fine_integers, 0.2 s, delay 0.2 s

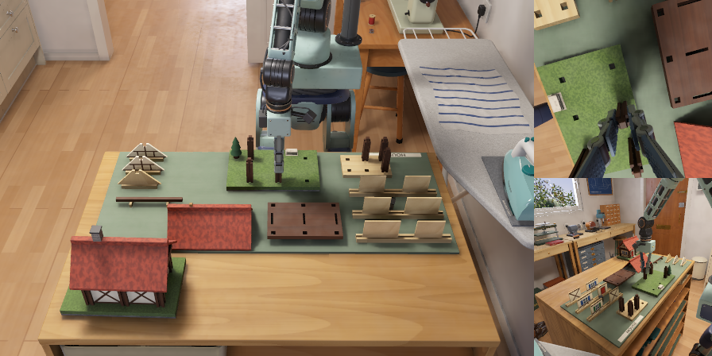R 455 -91 94, 0 1 -100, 100 2 0, 17. Base. Camera 1638 -92 1069, -75 -2 -66, -2 100 0
45494,-9085,9400,-21936,-22394,-139,1745,0,0,0

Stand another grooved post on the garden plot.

45475,-9074,9298,-21956,-22414,-142,3153,4,-17,0
